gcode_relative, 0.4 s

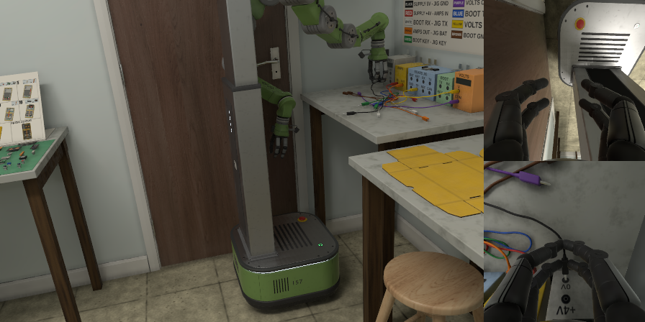R 550 142 896, 0 0 -100, -1 100 0, 0, tips 19 -6 146, 18 3 146, -18 11 146, -18 -10 146. L 56 192 600, -25 0 -97, 0 -100 0, 50, tips 18 33 146, 18 -33 146, -18 -33 146, -18 33 146. Base. Camera -407 -1714 1305, 14 93 -35, 98 -19 -10

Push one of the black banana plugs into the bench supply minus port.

T1 G91 G1 X6.6 Y0.4 Z-7.8 A-0.3 B-0.4 C-1.0 S0.0
T2 G91 G1 X0.0 Y0.0 Z0.0 A0.0 B0.0 C0.0 S50.4
